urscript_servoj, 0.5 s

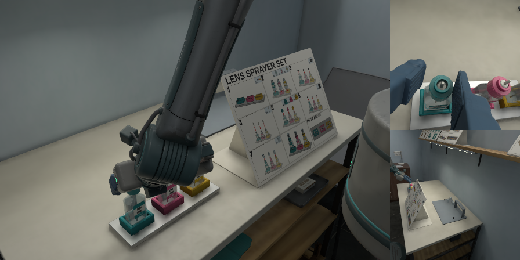R joints -61 58 101 -80 48 -28, 462 411 123, 70 -25 -67, -33 -94 0, 39. Torso joints 321. Base. Camera 2 714 532, 61 -63 -48, -72 -70 -1
servoj([-1.0712, 1.0158, 1.7619, -1.3959, 0.8407, -0.4929])
rq_move(146)
set_torso([0.321])
set_base([0.000, 0.000, 0.0000])

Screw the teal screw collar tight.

servoj([-0.9237, 0.8981, 1.8431, -1.2987, 0.4271, -0.9294])
set_base([0.000, 0.000, 0.0001])
